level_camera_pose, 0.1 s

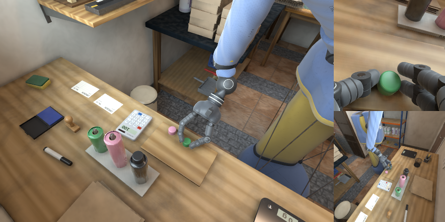R 108 636 390, -52 65 -55, -82 -20 54, 26, tips 0 -25 177, 15 21 178, -15 25 179. Base. Camera 1572, 3 76 65, 100 -4 0
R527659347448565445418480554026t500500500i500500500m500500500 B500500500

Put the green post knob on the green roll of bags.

R527659347448566445418480554007t500513495i500493497m500487495
